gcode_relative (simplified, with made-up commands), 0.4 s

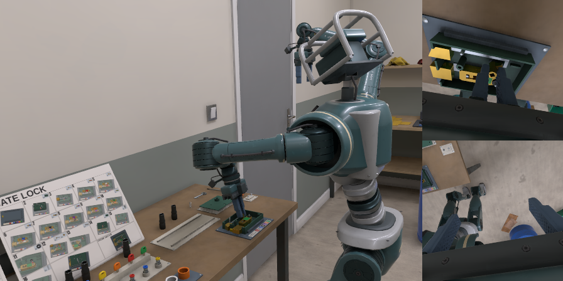R 311 -358 504, 0 0 -100, 0 -100 0, 110. L 388 86 34, -26 -1 -97, 1 -100 0, 13. Base. Camera -288 1181 595, 58 -79 -21, -81 -58 -5

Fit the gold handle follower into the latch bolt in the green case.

T2 G91 G1 X-0.3 Y-0.2 Z-5.4 A0.4 B-0.3 C0.0 S9.1
